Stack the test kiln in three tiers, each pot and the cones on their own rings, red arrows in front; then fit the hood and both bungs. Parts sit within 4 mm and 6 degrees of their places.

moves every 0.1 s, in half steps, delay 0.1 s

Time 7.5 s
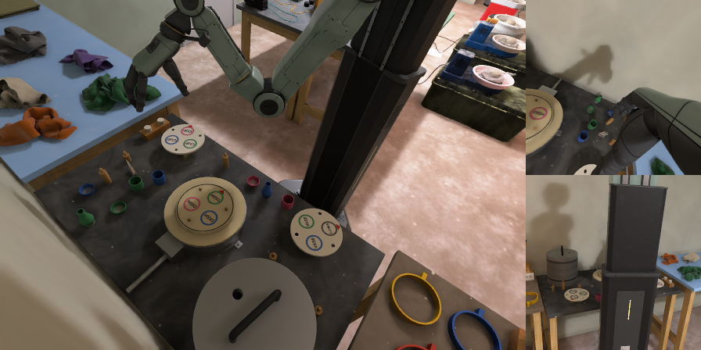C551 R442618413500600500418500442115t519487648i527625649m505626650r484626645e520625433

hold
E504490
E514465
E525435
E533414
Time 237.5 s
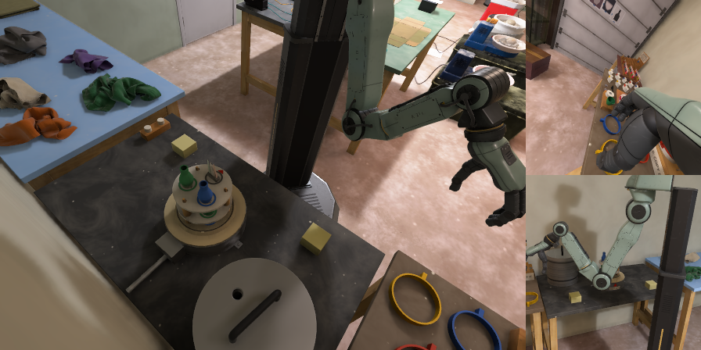C551 R635619337506600493559491420073t520513649i528606650m506605650r484605646e589630414

R408496455491498495500t500508500i500490500m500489500r500489500
R406496456492498493500t500508500i500490500m500490500r500489500
R405496458494496494500t500506500i500490500m500495500r500494500
R407496457493496496500t500502500i500494500m500495500r500495500
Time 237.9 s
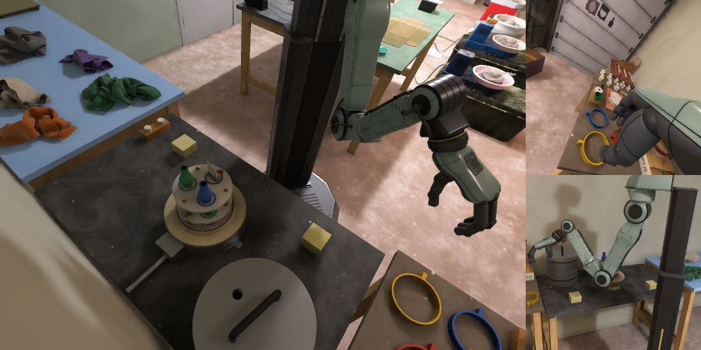C551 R614618327511599488560483422049t520524649i527593650m506591650r484591646e579630412

R407496457491498495500t500502500i500494500m500495500r500496500
R407494457491498495500t500502499i500497499m500498499
R407494457494498494500t500500499m499499500
R406496456494498494500t499500500m499499500
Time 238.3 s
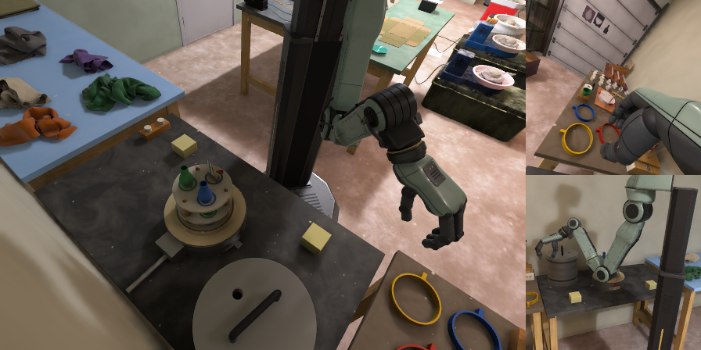C551 R594617317516597482561476424041t520527648i527586650m506587649r484587646e569628407

R406496456491498495500t500500501
R407496457491496495500m500499500
R407496457494496494500
R407494457494498494500
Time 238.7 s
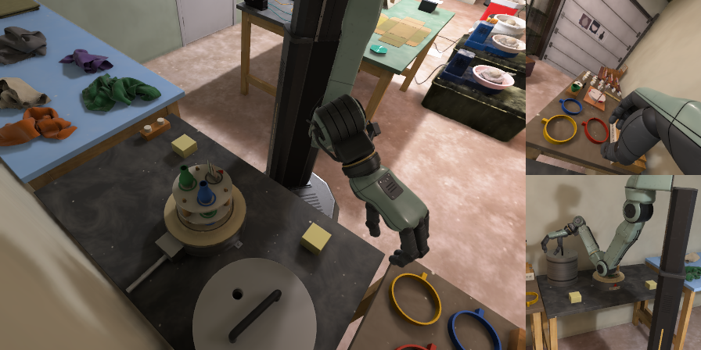C551 R573616307521595478562469428040t519527649i527586649m505586650r484587646e559623401

R407494457491498495500
R407496457491498495500
R407494457491498495500
R406494459491498495500
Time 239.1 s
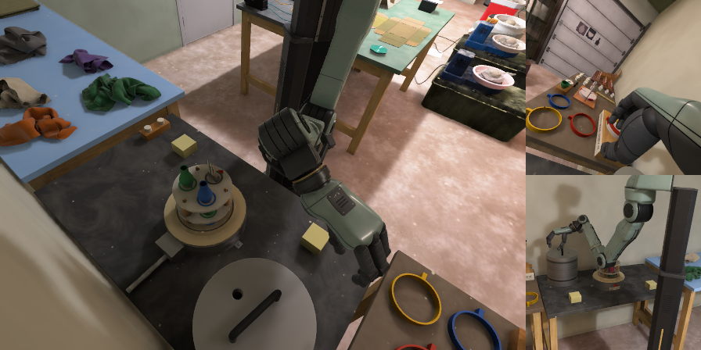C551 R552615297526593473562462431040t520527649i527586649m505586650r484587646e547616395

R406496459494498494500
R409496458494498494500
R413494460493498496500
R420496463493498496500
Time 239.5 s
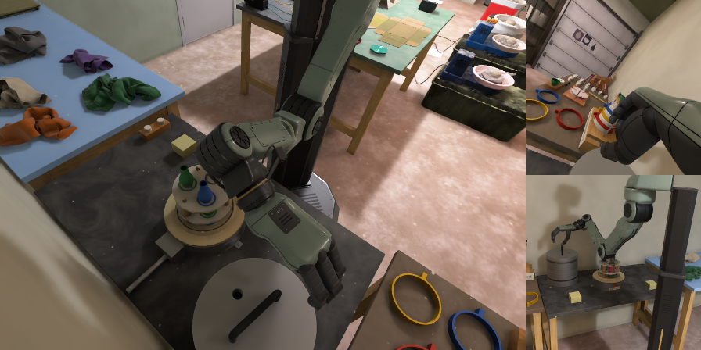C551 R532614287532590469562456435040t520527649i527586649m505586650r484587646e534604388

R428496465493498496500
R440506472495500497500
R452518479496500500500
R471526487496500500500
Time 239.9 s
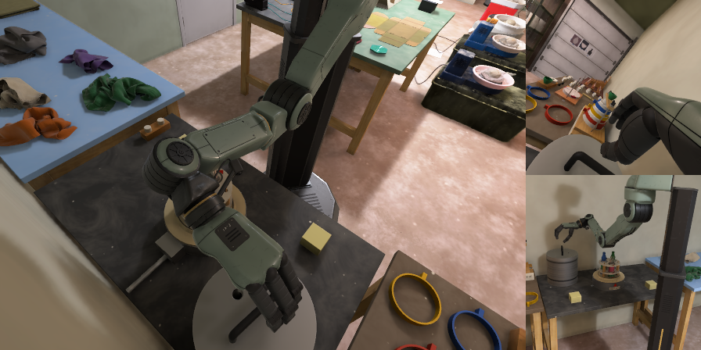C551 R516614280535587466561451438040t520527649i527586649m505586650r484586646e525591382

R488528493
R496524498
hold
hold
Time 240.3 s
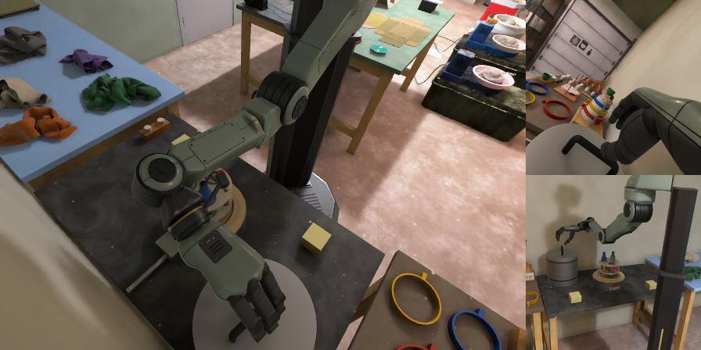C551 R513619279535586464561450439040t520527649i527586649m505586650r484586646e523590382

hold
hold
R501516503
R500534504t500503499m500498500r500498500
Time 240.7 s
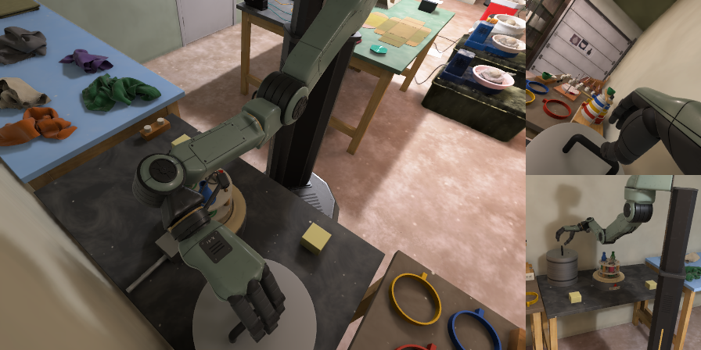C551 R513621279535587464561450439040t520527649i527586649m505586650r484587646e524590382

R502548501t500505499i500497500m500495500r500495500
R504552497t500504500
R506544497i500497500
R505528496t500503500i500497500m500498500r500497500
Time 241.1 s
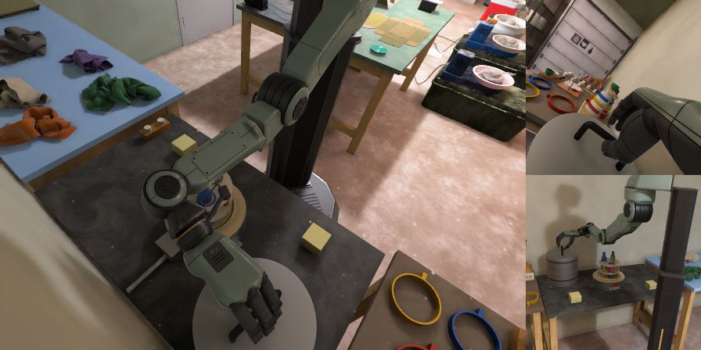C551 R514631279535586464561450439032t520531649i527583649m505581650r484582646e524590382

R504512497t500505500i500497501m500495500r500495500
R502504501i500497501r500495500
Rt500504500i500496500m500495500r500495500
R500500500t500504500i500494500m500495500r500495500
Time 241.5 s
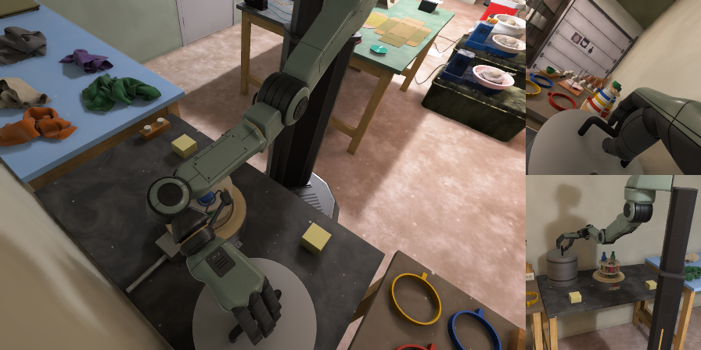C551 R515633279535587464561450439022t520536649i527579650m505576650r484576646e524590382

Rt500504500i500494500m500495500r499495500
Rt500504500i500494500m500495500r499495500
Rt499504500i500494500m500495500r500495500
Rt499502500i500494500m500495500r500494500
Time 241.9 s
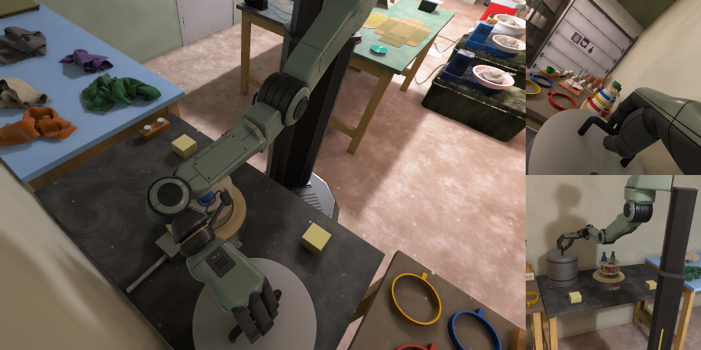C551 R514633278535587464561450439011t520540649i527571650m505569650r484569646e524590382

Rt500499500i500494500m500495500r500494500
Ri500493500m500495500r500497500
Rt500507498i500497498m500499499
Rt501518495i499493497m501498498r501497499
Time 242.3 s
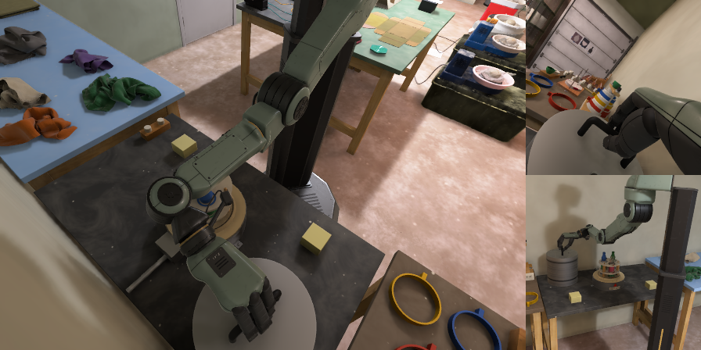C551 R515633278535587464561450439007t520539649i527566651m505565650r483565646e524590382

Rt502526491i499489495m501496497r501496498
Rt503527490i499487495m501494497r501495498
Ri500486494m500493497
Rt502525491
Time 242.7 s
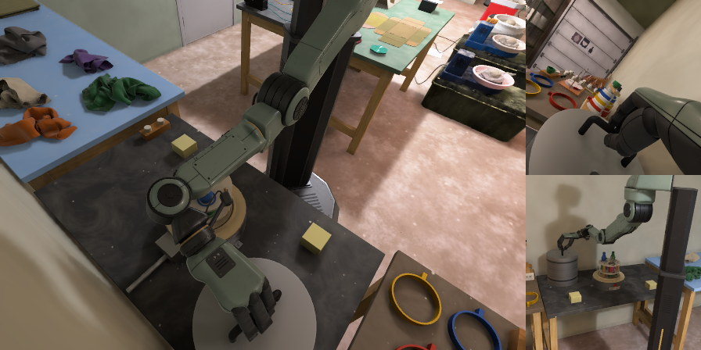C551 R515634278535587464561450439003t520543648i527565650m505565649r484565646e524590382

hold
hold
R499496502
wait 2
R499492502
R499488502
R499482502501506498500
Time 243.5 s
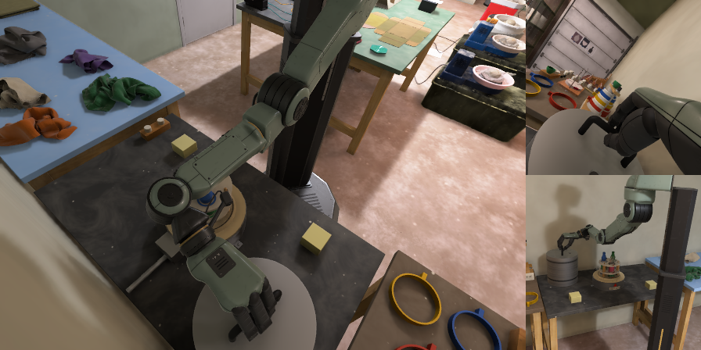C551 R514633279535587464561450439004t520542649i528565650m505564649r484565646e524590382

R499474502500512500500
R500470504500518500500
R502470505500524500500
R501460507500528500500
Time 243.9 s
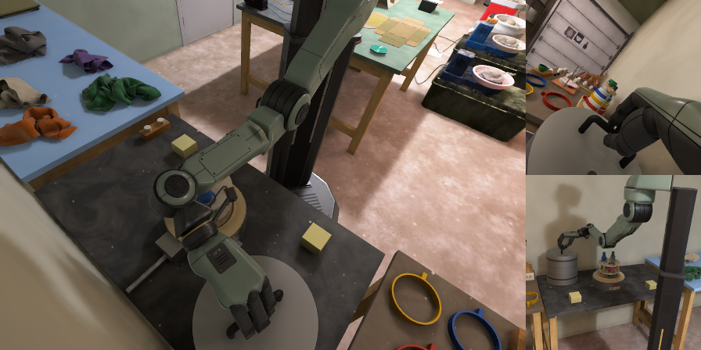C551 R514630279531587462554450432004t521542649i528565650m505564649r484564645e529600388

R501454507500532500500
R501450507497536501500
R502450508497536501500
R500446509499536502500
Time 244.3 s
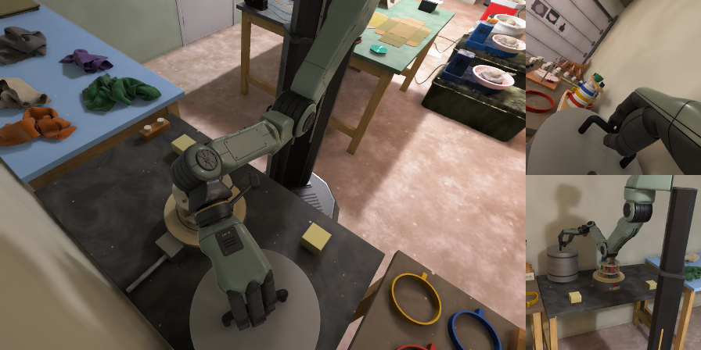C551 R514622279520587455535450420004t521542649i528565650m505564649r484564645e537611395

R498444508500536500500
R500444509498536499500
R499444511497536501500
R495444513499536502500
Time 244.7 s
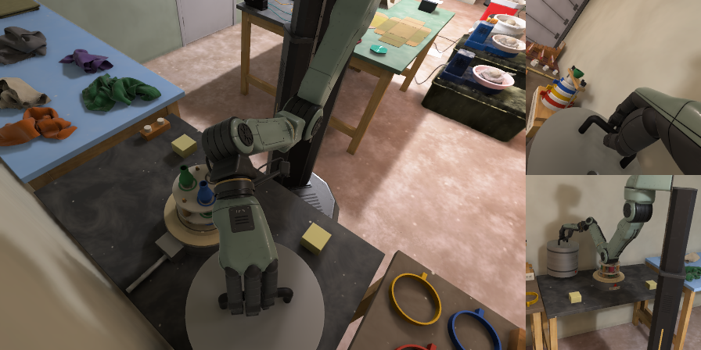C551 R513611281507587451511450414004t521542649i528565650m505564649r484564645e543617398

R494444515500536500500
R492442519500536500500
R490444522500536500500
R487446525500536500500
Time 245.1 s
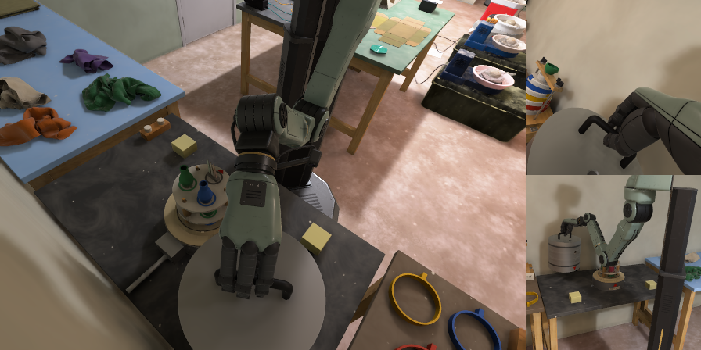C551 R510600284493587451487450414004t521542649i528565650m505564649r484564645e547618398

R485444528501536503500
R483444532501536503500
R480444532500536500500
R479444534500534500500
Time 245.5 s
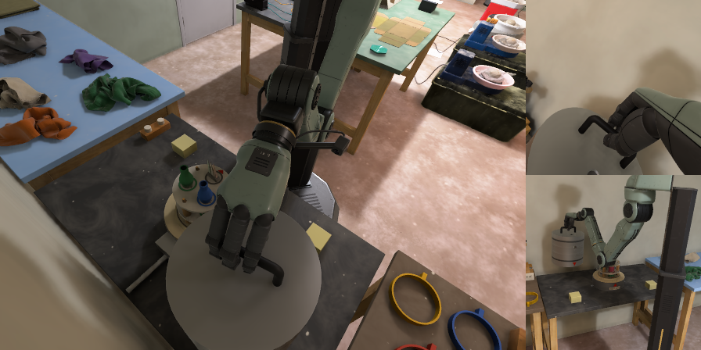C551 R506590290480587454464450421004t521542649i528565650m505564649r484564645e550617395

R478442536502528501500t500526490m501496498
R477442538502518501500
R475440539
R473438542
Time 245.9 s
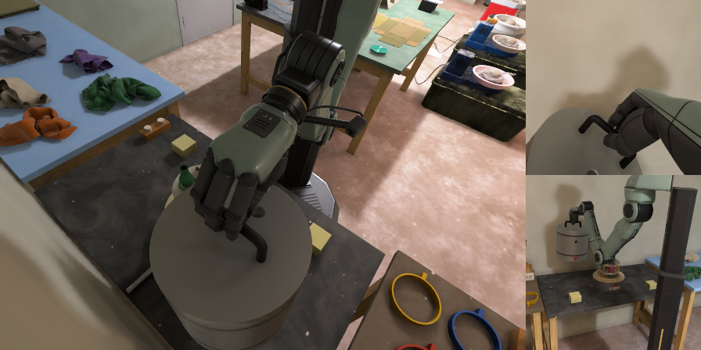C551 R500578297472586458450450429004t520542649i528565650m506564649r484564645e548613390

R474440545
R474446548
R473450554
R471458562
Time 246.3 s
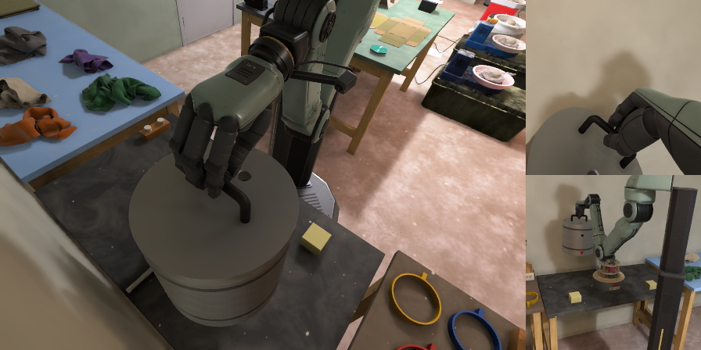C551 R494567307472587459450450429004t521542649i528565650m506564649r484564645e540608389

R471464566
R471470571
R471480575
R471488580
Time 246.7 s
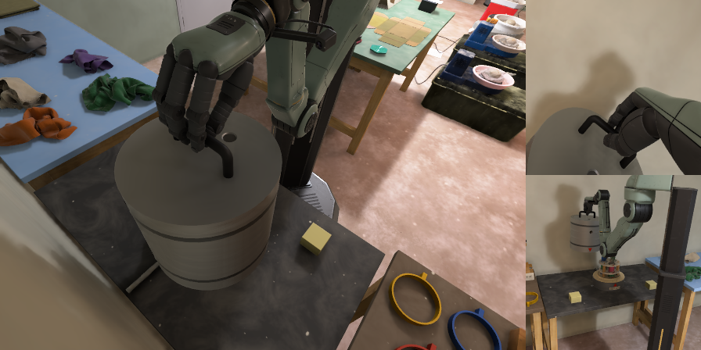C551 R487561322472586459451450429004t520542649i528565650m506564649r484564645e531607394

R473492583
R475494584
R477496585
R480496583
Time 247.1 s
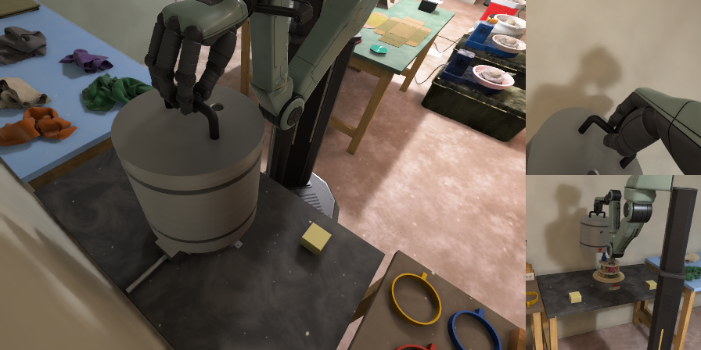C551 R481561340472586458451450429004t520542649i528565650m506564649r484564645e524610404

R483494577
R485494569
R488496560
R490496547
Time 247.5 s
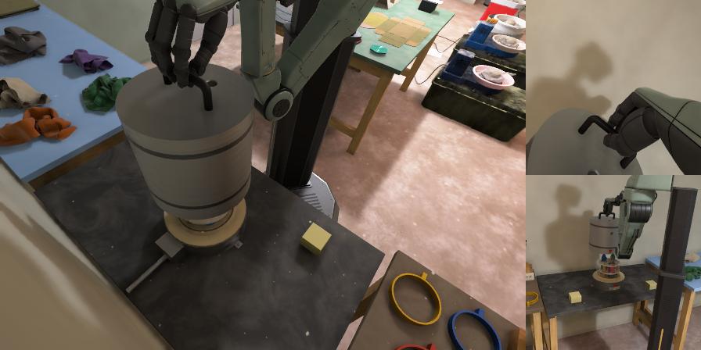C551 R477561356471586459451450429004t520542649i528565650m506564649r484564645e518611414

R493494537
R496494528
R499494518
R501494510
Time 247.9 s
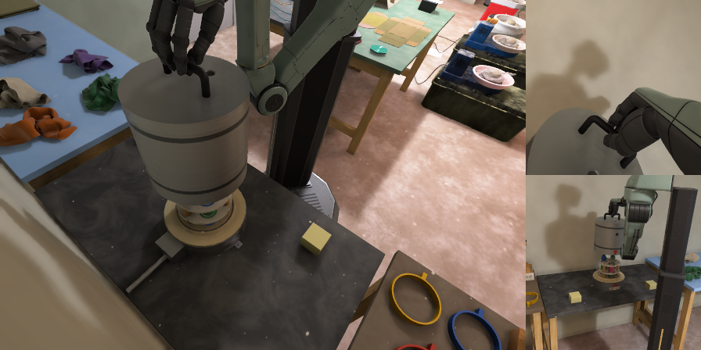C551 R475561363472587459450450429004t520542649i528565650m506564649r484564645e516611419

hold
hold
hold
R501492503
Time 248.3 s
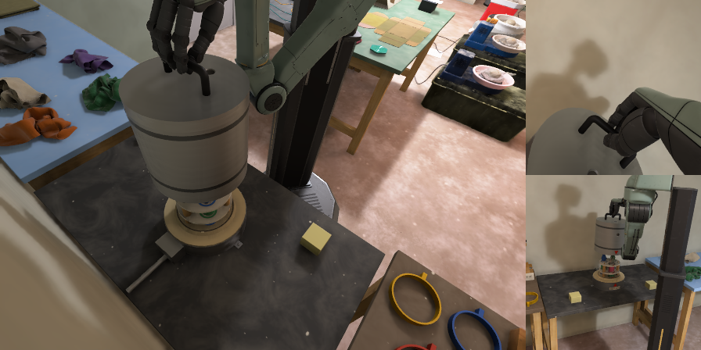C551 R475562364472587459450450429004t520542649i528565650m506564649r484564645e516611419

hold
hold
hold
hold
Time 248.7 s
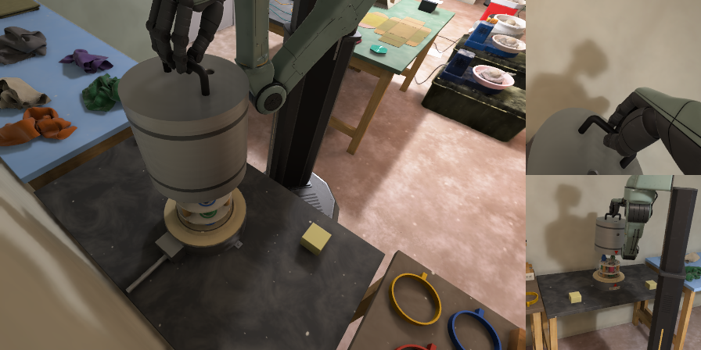C551 R475561364472587459450450429004t520542649i528565650m506564649r484564645e516611419

hold
R505494503
hold
Ri498488495r500496498
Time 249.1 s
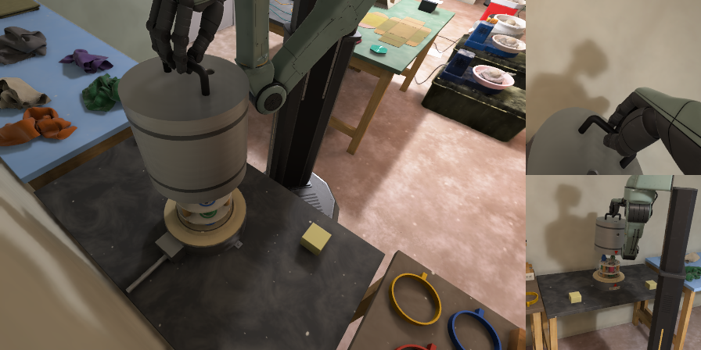C551 R475562364472587459450450429004t520542649i528565650m506564649r484564645e516611419

hold
hold
R503498504500496500500
R501502503500494500500
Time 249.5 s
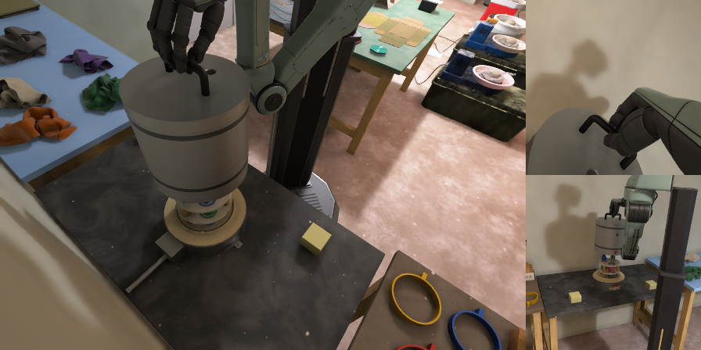C551 R475562364472587459451450429004t520542649i526566650m506564649r484563645e516611419

R501508503500496500500
R501516503500496500500
R501524503
R504532502
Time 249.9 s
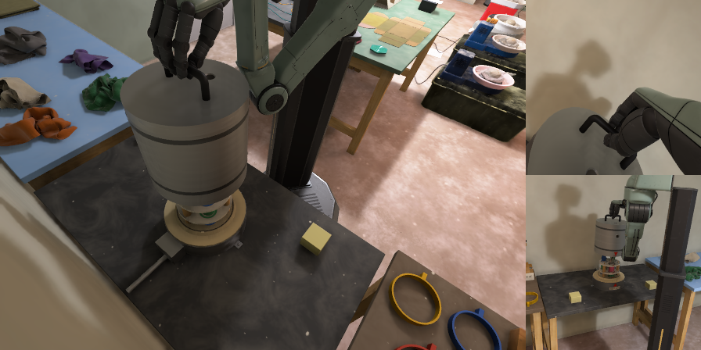C551 R475566364473587458453450427004t520543649i526566650m506564649r484563645e519615422

R504544502
R502552501
R501558503
R503562504
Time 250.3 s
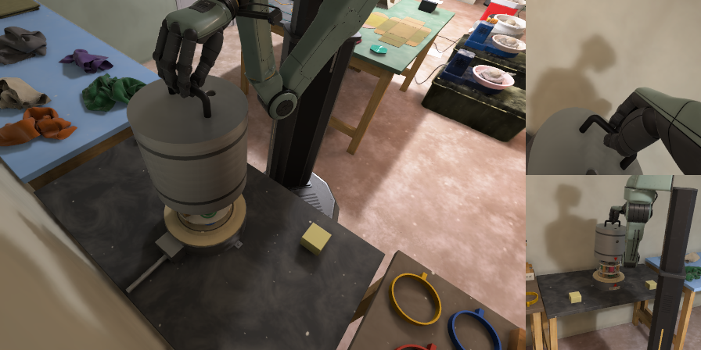C551 R475578363473587458453450427004t520543649i526566650m506564649r484563645e530623428

R503564504
R504566502
R504562502
R504556502
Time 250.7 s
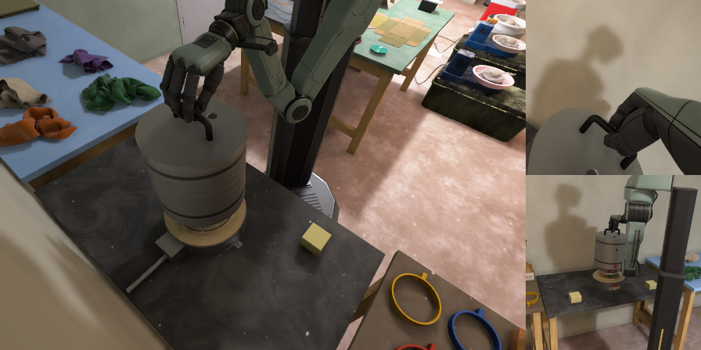C551 R475594363474587458453450427004t520542649i526566650m506564649r484563645e544631434

R503548504
R501540503
R501530503t499526490i500486495m500497499r500498499
R504520502
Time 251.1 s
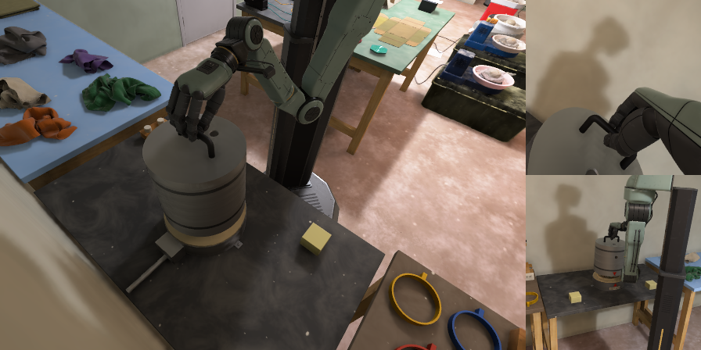C551 R474605363473587458453450427004t520542649i526566650m506564649r484563645e553634439

R504510502
R504504502
hold
hold
